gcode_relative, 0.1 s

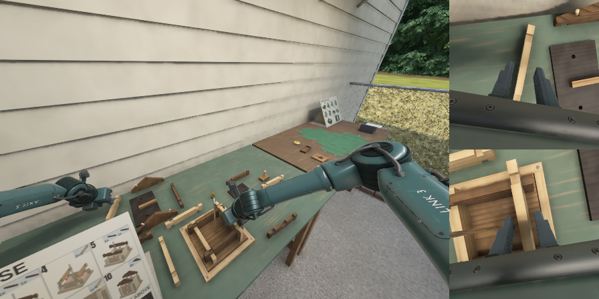R 501 -71 70, 44 25 -86, 51 -86 0, 32. L 621 443 82, 50 8 -86, 16 -99 -1, 32. Base. Head -7 30. Camera 119 -11 599, 86 -10 -49, -12 -99 0

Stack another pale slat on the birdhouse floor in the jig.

T1 G91 G1 X0.1 Y-0.1 Z7.3
T2 G91 G1 X1.7 Y-0.2 Z-11.3
